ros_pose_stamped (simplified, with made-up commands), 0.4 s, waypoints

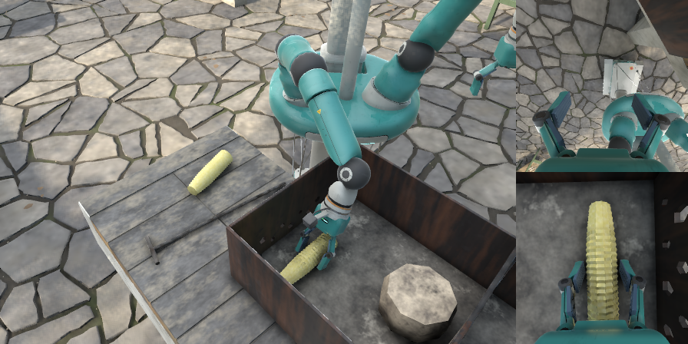R 705 -126 28, 36 -33 -87, -67 -74 0, 58. L 420 290 321, 0 0 -100, 0 -100 0, 96. Camera 1269 -205 864, -71 -6 -70, -8 100 -1
right_pose: {position: {x: 0.7052, y: -0.1261, z: 0.0283}, orientation: {x: 0.902, y: -0.347, z: 0.238, w: 0.093}}
right_gripper: {position: 0.0582}
left_pose: {position: {x: 0.4195, y: 0.2898, z: 0.3208}, orientation: {x: 1.000, y: 0.000, z: -0.001, w: 0.000}}
left_gripper: {position: 0.0960}

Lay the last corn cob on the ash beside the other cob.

right_pose: {position: {x: 0.6598, y: -0.0920, z: 0.1809}, orientation: {x: 0.915, y: -0.335, z: 0.210, w: 0.083}}
left_pose: {position: {x: 0.4195, y: 0.2899, z: 0.3209}, orientation: {x: 1.000, y: 0.000, z: 0.000, w: 0.000}}
